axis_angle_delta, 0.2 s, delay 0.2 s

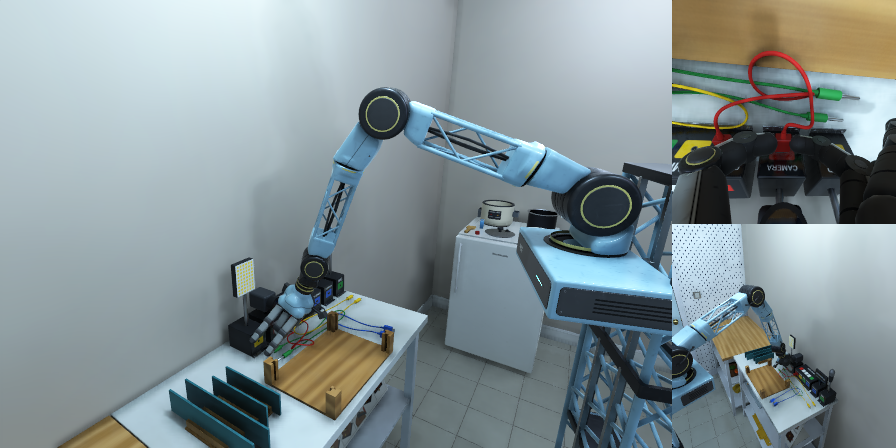R 828 -28 46, 39 -5 -92, 24 97 5, 14, tips 0 -20 157, 30 126 156, 0 17 159, -30 125 157. Camera 382 921 710, 27 -92 -28, -96 -29 1

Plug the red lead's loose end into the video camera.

position: 0.4 -0.1 -0.3; rotation: 0.94 -0.34 0.04 0.2; gripper: 0.0; thumb: 0.0 2.0 -1.2; index: 0.0 0.0 0.0; middle: 0.0 -3.2 -2.2; ring: 0.0 0.1 -0.1
